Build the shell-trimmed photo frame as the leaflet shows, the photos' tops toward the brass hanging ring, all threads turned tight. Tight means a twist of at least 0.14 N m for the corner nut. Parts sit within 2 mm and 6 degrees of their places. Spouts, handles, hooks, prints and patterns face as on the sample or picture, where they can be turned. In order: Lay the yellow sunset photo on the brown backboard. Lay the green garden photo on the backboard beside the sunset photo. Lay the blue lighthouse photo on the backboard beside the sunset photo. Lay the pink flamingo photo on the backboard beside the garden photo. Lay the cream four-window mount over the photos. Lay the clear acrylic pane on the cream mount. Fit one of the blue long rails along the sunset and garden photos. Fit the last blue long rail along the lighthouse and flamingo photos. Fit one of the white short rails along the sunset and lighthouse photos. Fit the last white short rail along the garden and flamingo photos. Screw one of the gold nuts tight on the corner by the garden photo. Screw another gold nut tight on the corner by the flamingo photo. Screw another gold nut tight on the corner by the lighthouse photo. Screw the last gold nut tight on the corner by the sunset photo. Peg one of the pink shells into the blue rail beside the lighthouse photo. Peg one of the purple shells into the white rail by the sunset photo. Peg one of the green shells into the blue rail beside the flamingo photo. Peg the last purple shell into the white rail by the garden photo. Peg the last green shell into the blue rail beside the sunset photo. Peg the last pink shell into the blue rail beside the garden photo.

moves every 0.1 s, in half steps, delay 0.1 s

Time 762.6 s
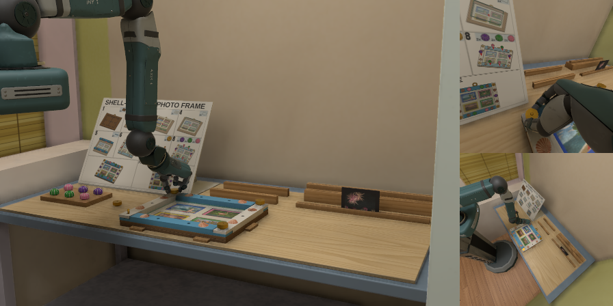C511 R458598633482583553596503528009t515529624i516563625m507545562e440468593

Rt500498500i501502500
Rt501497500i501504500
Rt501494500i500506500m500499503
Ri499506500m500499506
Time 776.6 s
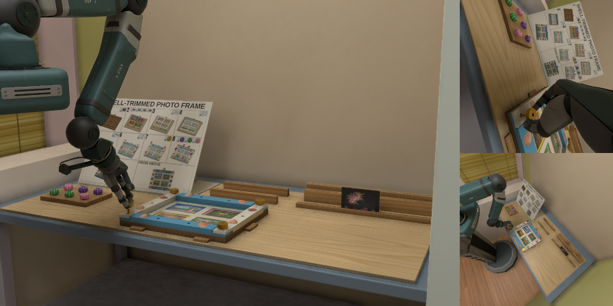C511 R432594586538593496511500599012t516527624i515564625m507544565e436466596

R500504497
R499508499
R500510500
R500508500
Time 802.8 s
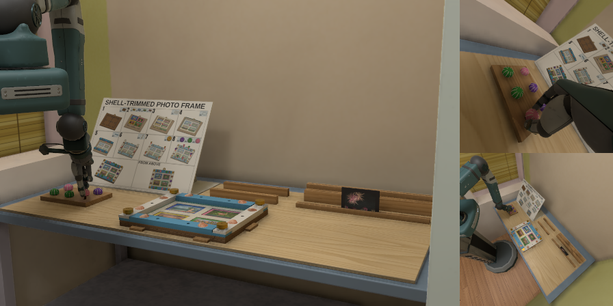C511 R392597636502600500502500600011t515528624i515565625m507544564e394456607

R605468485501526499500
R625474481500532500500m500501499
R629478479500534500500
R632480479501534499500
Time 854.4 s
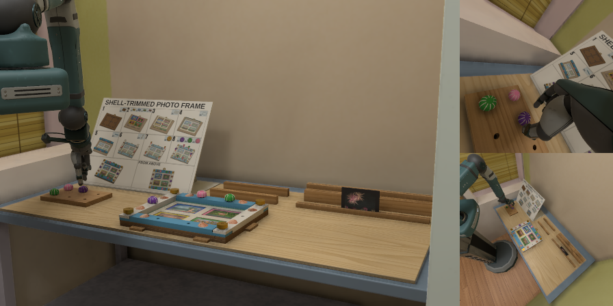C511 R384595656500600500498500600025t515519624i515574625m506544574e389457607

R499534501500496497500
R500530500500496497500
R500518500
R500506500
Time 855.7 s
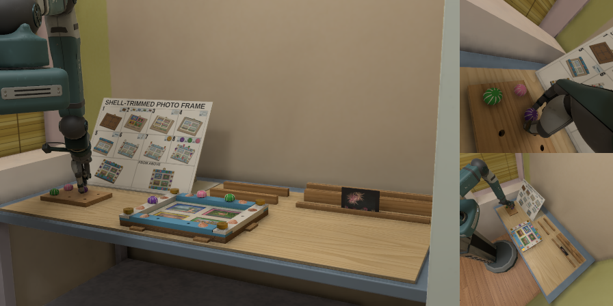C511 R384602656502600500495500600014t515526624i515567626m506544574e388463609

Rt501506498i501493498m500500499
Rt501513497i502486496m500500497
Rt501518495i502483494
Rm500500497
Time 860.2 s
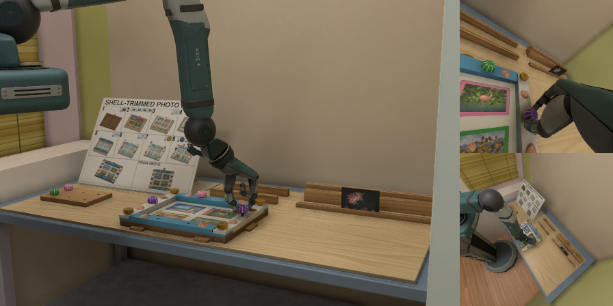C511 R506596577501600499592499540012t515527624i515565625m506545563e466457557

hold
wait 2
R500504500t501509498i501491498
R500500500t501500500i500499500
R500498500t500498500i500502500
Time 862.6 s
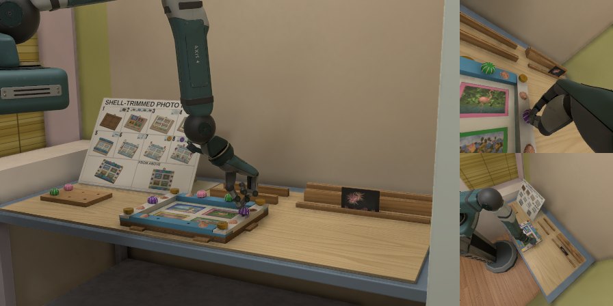C511 R506594577502600499592499540000t513535623i518546620m507543571e466456557

R501532499i498511506
R501532499i497513507
R506532500i497514508
R507532501i497515509
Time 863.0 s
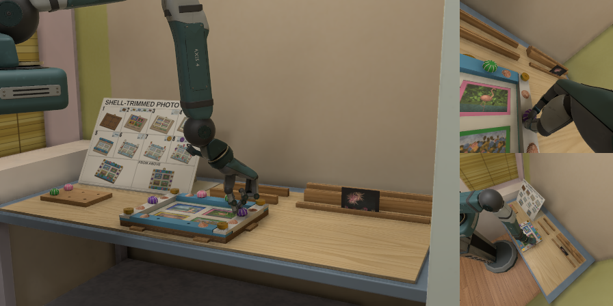C511 R506596577501600499592499540000t514527625i520538617m507544574e466458557

R506534500i497516509
R503534500i497516509
R506528500t502520495i498513507m500500499
Rt504536488i500502501m500500497
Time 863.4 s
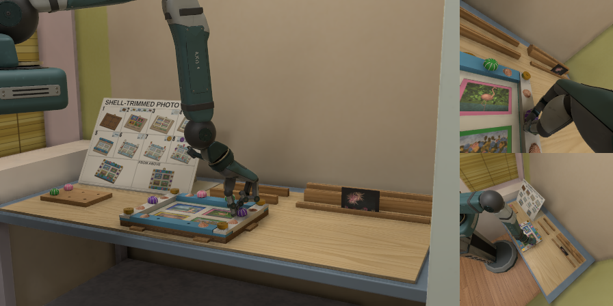C511 R506598578501600499592500540000t514524625i521530614m507544574e467459557

Rt506549478i502492493
Rm500500497
R508514500t508541482i501495496
R513500501t506522493i498512505m500500501
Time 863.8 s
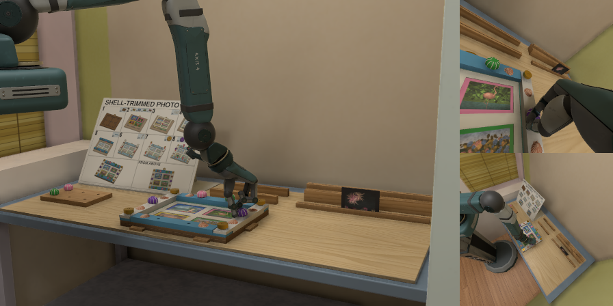C511 R505598577500600499592501540000t510532624i521532615m507544570e467459557

R513484504t506490502i495533511m500500503
R510474507t506482503i495538510m500500504
R509472505t507481503i495539510
R509482502t504489502i495540508
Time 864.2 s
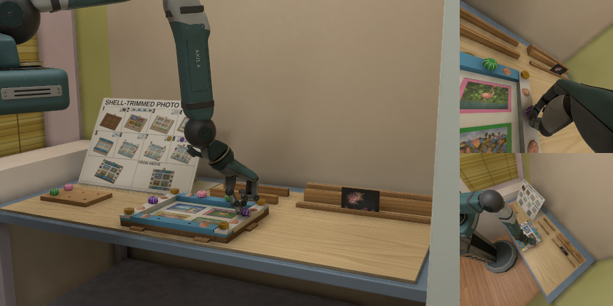C511 R506595577501600499592500540003t513527624i518548619m507544574e466455557

R506496500t501497500i497529503
R501496501i500504500
Ri501493500
Ri501491500
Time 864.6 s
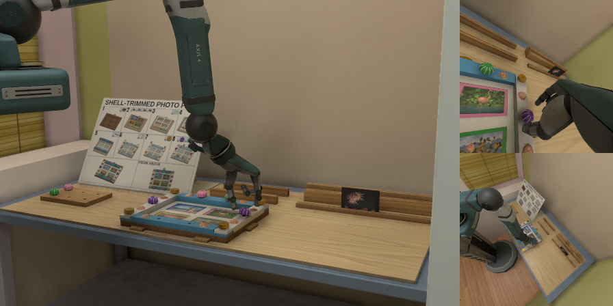C511 R507593577501600499592500540025t515521624i515580625m507544574e466454556

Ri500495500
hold
hold
R501508496i500499500
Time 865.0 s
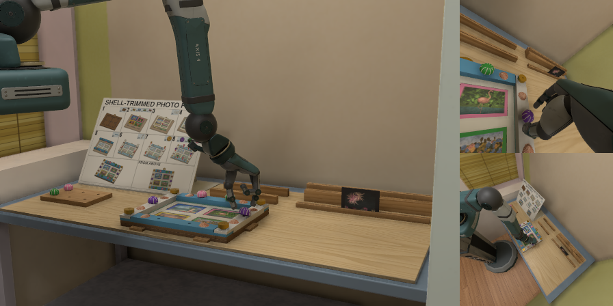C511 R507593577501600499592499540022t515521624i515573625m507544574e465454556

R504518493500502500500
R504522493
R500520497
R494512497
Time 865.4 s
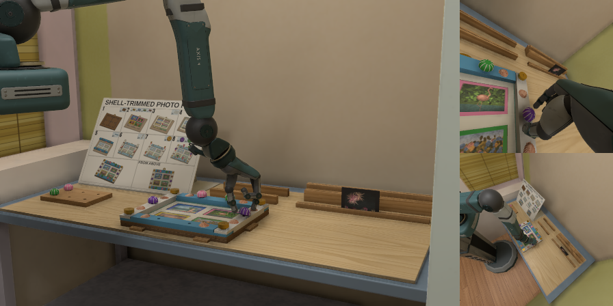C511 R507596576501600499592500539022t515521624i515572625m507544574e467458556

R491504498
R491500498
R494500497
R496502499
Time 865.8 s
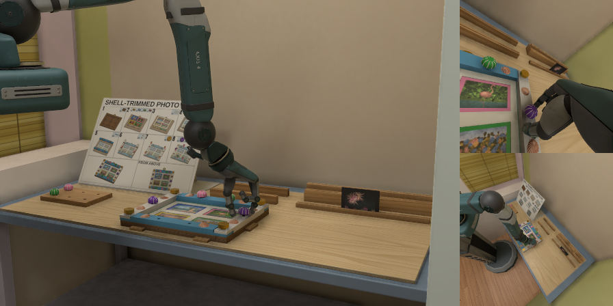C511 R506597576501600499592499539022t515521624i515573626m507544574e467458556

hold
Ri500498500
R499500499
hold
R497498503500498500500i501497499
R495498506i501496499
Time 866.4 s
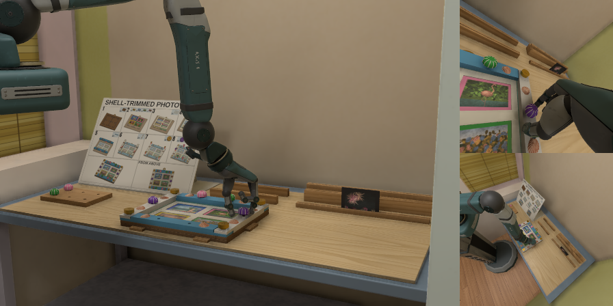C511 R505597576501600499592499539023t515521624i515574626m507544574e467458556

hold
hold
R504498504i500497500
R510498507
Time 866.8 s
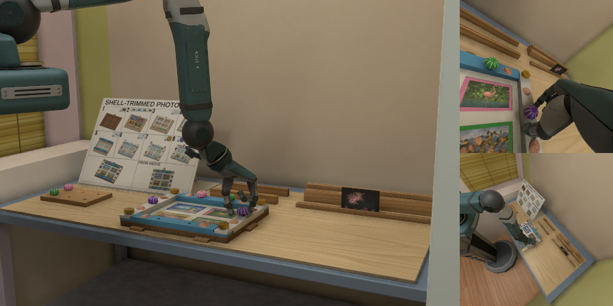C511 R505597576501600499592499540022t515521624i515573625m507544574e466458557

R510498507i500497500
Ri500500501
Ri500502500
hold
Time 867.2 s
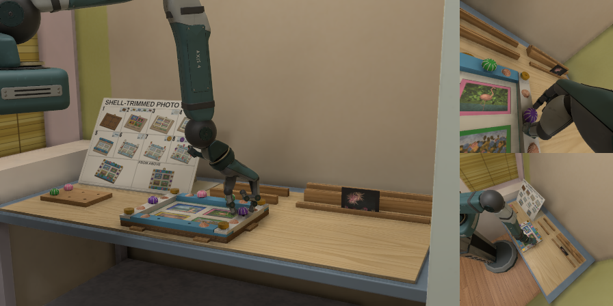C511 R506597577501600499592499540021t515521624i515572625m507544574e466458557

Rt500505500i500494500
R499500501i500496500
R497500503500498500500t500505500i500495500
Rt500504500i500494500
Rt500501500i500497500
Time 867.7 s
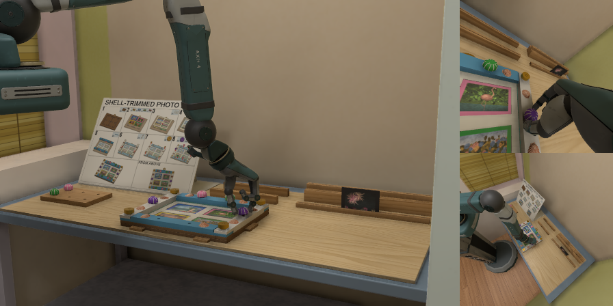C511 R506597578501600499591499541014t515526624i515567626m507544574e466458557

Rt501505499i501494498m500500499
R500500500t501513497i502487496m500500497
Rt502518495i503483494
Rm500500497
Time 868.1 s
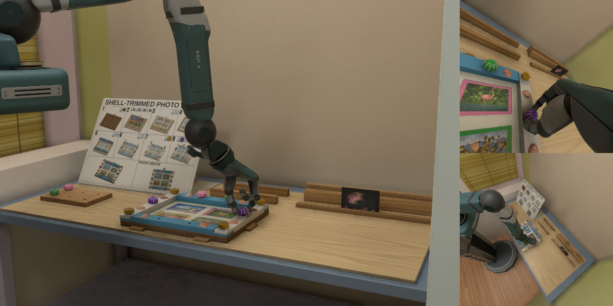C511 R506597578501600499591499541012t515527624i516565625m507544572e466458557

R501500499t502518494i502482494m500500497
R504500498t502518495m500500497
R504500498500500500500m500500497
hold
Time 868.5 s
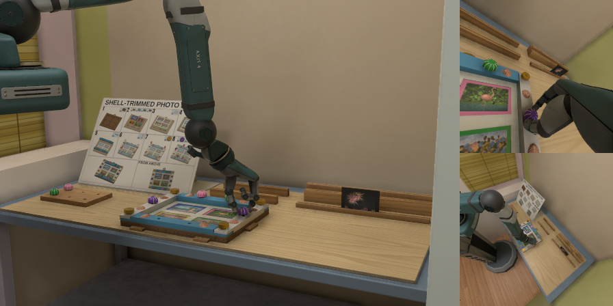C511 R506597578501600499591500541012t516527624i515564625m507544569e466458557

Ri503483495m500500497
hold
R501500499501502501500t501519495m500500497
R503500497505510507500
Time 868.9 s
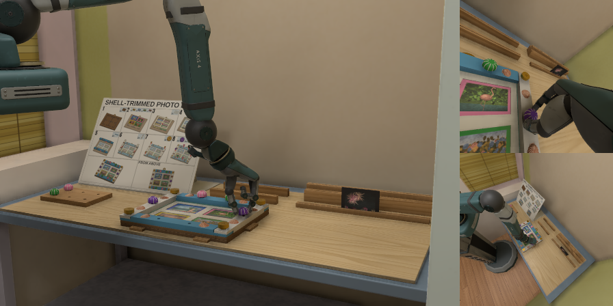C511 R506597578501600499592500540012t516527624i516564625m507544565e466458557

R506500497508518512500
R506500497509522514500t501519494m500501498
R506502497508520512500
R503504497505514510500
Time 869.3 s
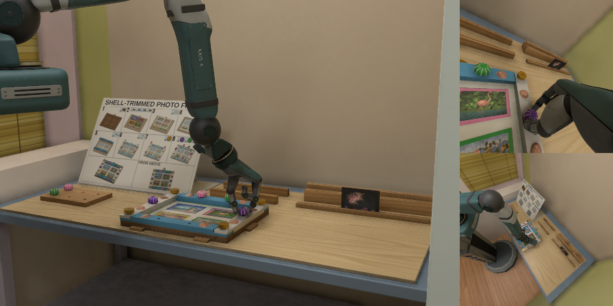C511 R507597578492600505596506528013t515527624i516564625m507545563e467457556

R501506499502506504500
R501506499
hold
hold
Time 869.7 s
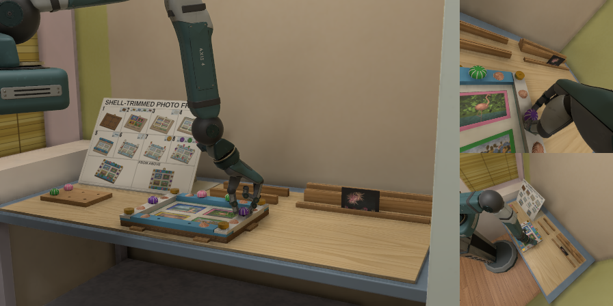C511 R507597578491599506596507526013t514526624i516564625m507545562e467457556

R501508499t504530489i504475489m500500501
R501512499t506540482i506466482
R501516499t506541481i504465481
R500520500
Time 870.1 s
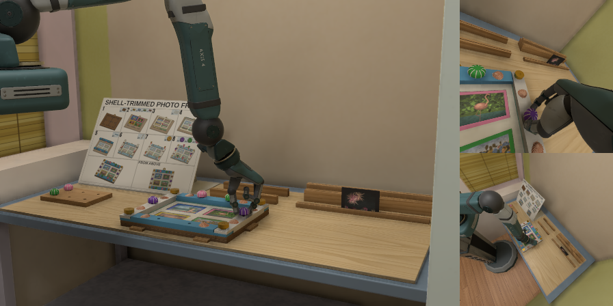C511 R507597577491599506596507525012t514527624i517563625m507545563e467458556

R501522499t506540482i505465481
R501526499m500500499
R500526497
R500526497
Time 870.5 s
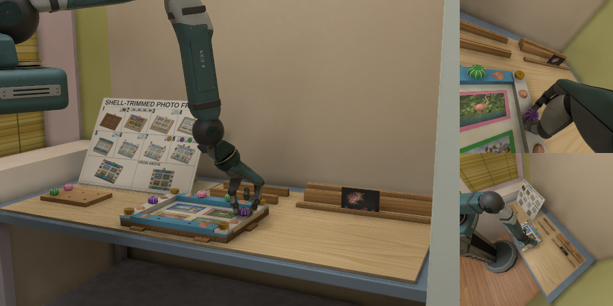C511 R508598578491599506596507526012t513525624i516561624m507545563e467459556

hold
hold
hold
R499514499t504533488i504475489
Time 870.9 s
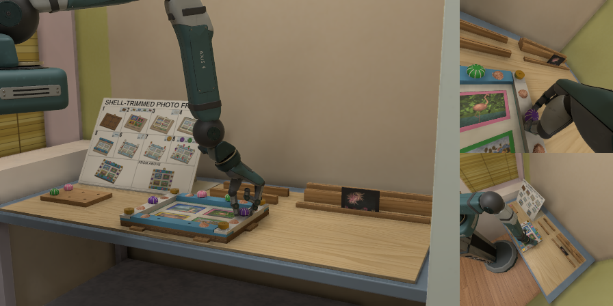C511 R508598578491599506596507525013t514525624i516561623m507545562e467459556

R499502499500498500500t501512497i501491497
R497494500497490494500t500499500i500501500
R497486500492482488500t500498500i500502500
R497476500492478485500
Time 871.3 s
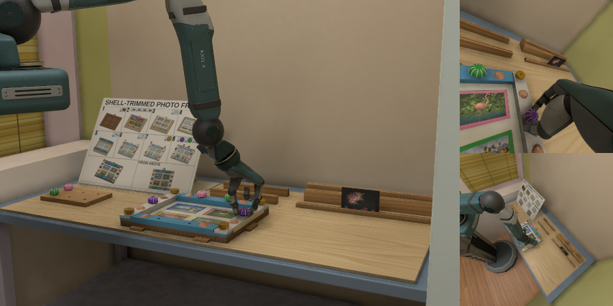C511 R508597578494600503595504531016t513523625i516564624m507545562e467458556

R497474500492480485500
R499484501494488492500t501499500m500499503
R499496501497494497500t501501500i499502501m500498507
Ri499504501m499499508
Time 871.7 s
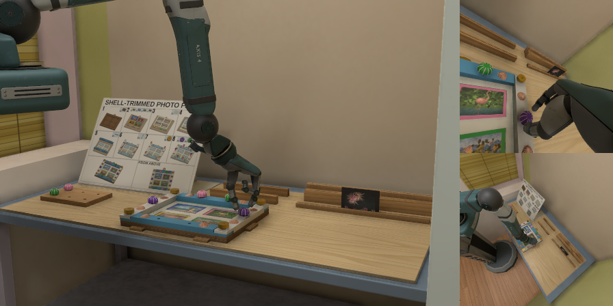C511 R508593578501600499592499540016t514523624i516564624m507544566e466455556

Rt501502500m499500506
Rt501506500i500498501m500501506
Rt501506500i500497501
Rt501505500i500496500
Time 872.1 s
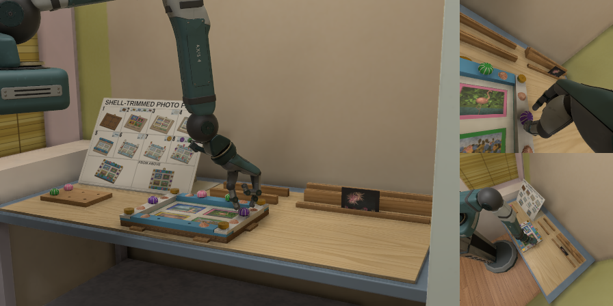C511 R507594578501600499592499540011t515528624i515565626m507544574e466455556

Rt500504499i500496499
Rt501514496i502485495m500500498
Rt500504499i500495499m500500499
Rt501512496i502488496m500500497
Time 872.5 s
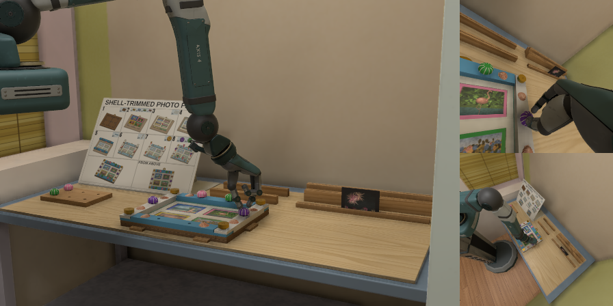C511 R507594578501600499592499540000t516537622i517555623m507544573e466455556

Rt500493502i499507502m500500501
Rt500502500i500498500m500499500
Rt499493503i498509503m499500502
R500502500i499506502
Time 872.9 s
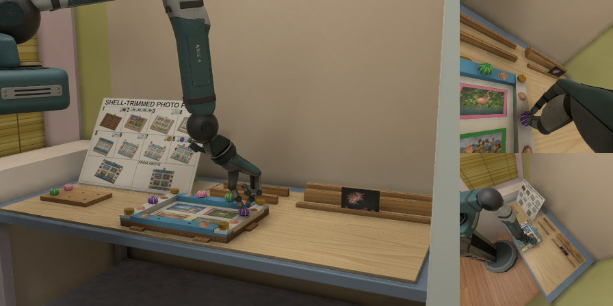C511 R507594578501600499592499540000t516536623i516556624m506543573e466455556

Rm500500501
Rt500498500
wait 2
R497502500
R494504497
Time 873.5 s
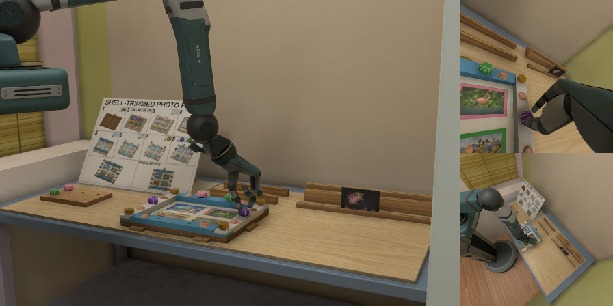C511 R507594578501600499592499540006t515532624i515561626m506544574e466455556

R494508497
R499510499
R500514500
R500516500
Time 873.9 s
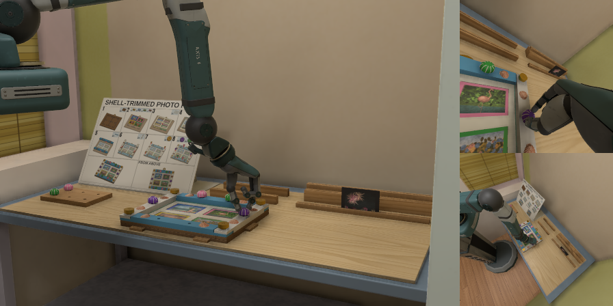C511 R507595577501600499592499540006t515531624i515561625m506544574e466456557

R500518500
R500520500
R500518500t500504500i500498499
R500518500t501505500
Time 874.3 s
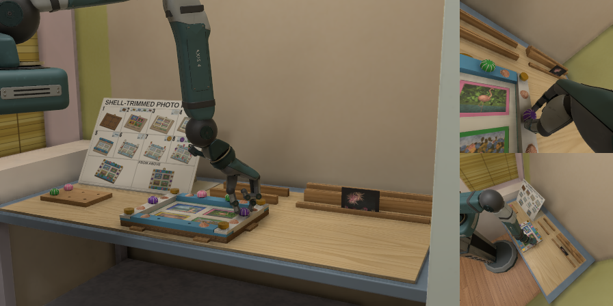C511 R507596577501600499592499540012t515527625i515565626m506544574e466457557

R500514500t501507499i501495499
Rt501509499i501494499
Rt501510498
Rt501511498i501493498
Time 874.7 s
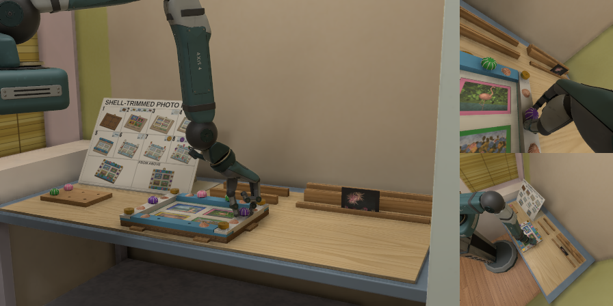C511 R507598577501600499592499540012t515527626i515566626m506544574e467459557

Rt501505498i500499498
R500502500t501502497i500501498
R500498500i500502499
R500486500501500496500t501501498
R500474500504500490500t501501499i500501500
